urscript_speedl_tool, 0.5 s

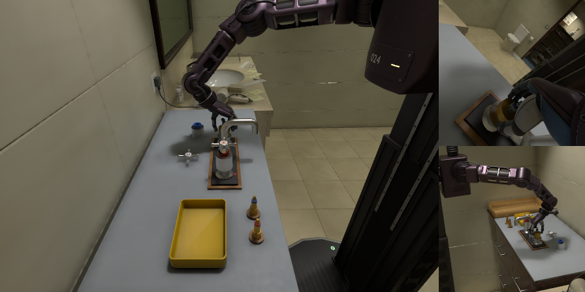R 5 409 753, 0 100 1, 100 0 9, 47, tips 12 9 104, 20 68 106, 5 69 105, -8 34 55, -18 33 50. Base. Camera 1321, -2 54 84, 100 3 0

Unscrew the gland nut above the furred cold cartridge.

speedl(in_tool([-0.002, 0.000, 0.000, 0.00, 0.00, 1.97]), a=5)
rq_move(106)
set_thumb([0.000, 0.000, 0.000])
set_index([0.000, 0.000, 0.000])
set_middle([0.000, 0.000, 0.000])
set_ring([0.000, 0.000, 0.000])
set_little([0.000, 0.000, 0.000])
set_base([0.000, 0.000, 0.000])
